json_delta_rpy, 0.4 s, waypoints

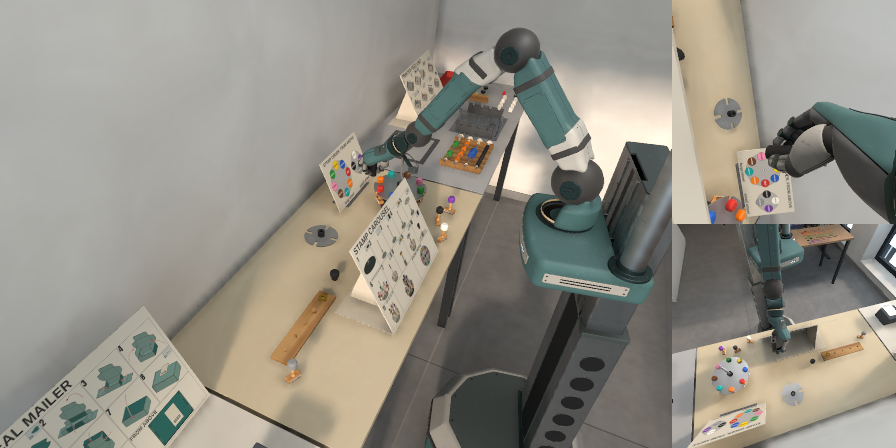R 594 -235 305, 13 -53 -84, 97 23 0, 13, tips 15 32 124, 24 59 125, 6 62 125. Base. Camera 366 1128 1139, 20 -77 -61, -97 -26 1

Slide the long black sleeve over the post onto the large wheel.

{"arm": {"position": {"x": -36.0, "y": -160.1, "z": -19.0}, "rotation": {"roll": -0.4, "pitch": 0.1, "yaw": -14.6}, "grip": 0.00, "thumb": {"thumb_x": 0.9, "thumb_y": 11.7, "thumb_z": -3.3}, "index": {"index_x": -0.8, "index_y": -4.0, "index_z": -0.8}, "middle": {"middle_x": -0.3, "middle_y": -6.2, "middle_z": -2.3}}, "base": {"forward": -0.2, "left": 0.0, "turn_left": 0.0}}
